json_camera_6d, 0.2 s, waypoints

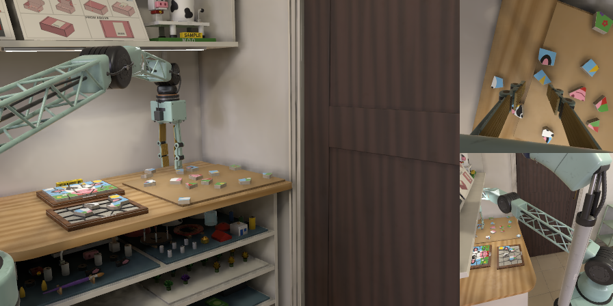R -228 34 1852, 3 98 19, 76 10 -64, 63. Base. Camera 425, -3 -98 -18
{"arm": {"position": [-0.228, 0.034, 1.852], "rotation": [0.646, -0.166, 0.745, 0.762, 0.097, -0.640], "gripper": 0.063}, "base": [0.000, 0.000, 0.000]}

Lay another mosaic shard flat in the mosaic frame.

{"arm": {"position": [-0.228, 0.034, 1.852], "rotation": [0.651, -0.160, 0.742, 0.758, 0.093, -0.645], "gripper": 0.063}, "base": [0.049, -0.001, 0.000]}
